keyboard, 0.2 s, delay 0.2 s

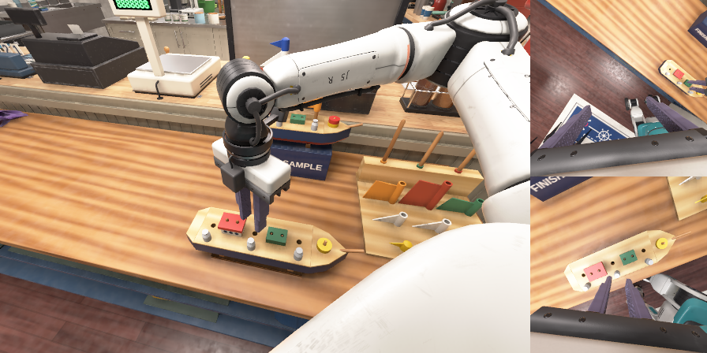R -25 366 257, 0 100 0, 73 0 -69, 32. L -422 30 81, 0 100 0, 84 0 53, 128. Base. Head -32 44. Camera 546, 0 69 72, 100 0 0

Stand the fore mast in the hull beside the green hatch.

R> d22 r5 w16
